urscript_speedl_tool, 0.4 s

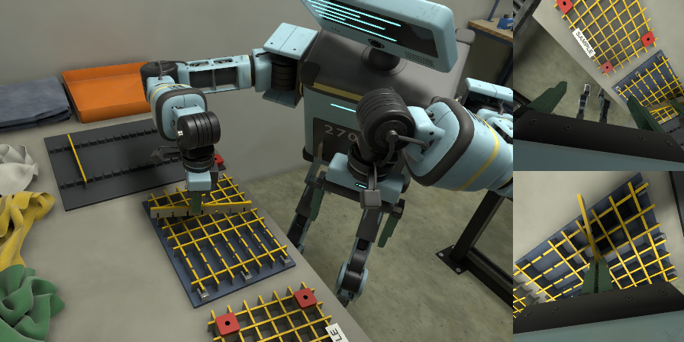R -75 648 687, -1 100 -1, -20 0 98, 3. L 207 474 483, 0 100 0, -91 0 42, 110. Base. Camera 730, 6 61 79, 99 -10 0

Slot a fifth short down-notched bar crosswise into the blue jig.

speedl(in_tool([-0.098, -0.173, 0.007, 0.00, 0.00, -0.65]), a=5) # right
rq_move(254) # right
speedl(in_tool([0.000, 0.000, 0.000, 0.00, 0.00, 0.00]), a=5) # left
rq_move(0) # left
set_base([0.000, 0.000, 0.000])
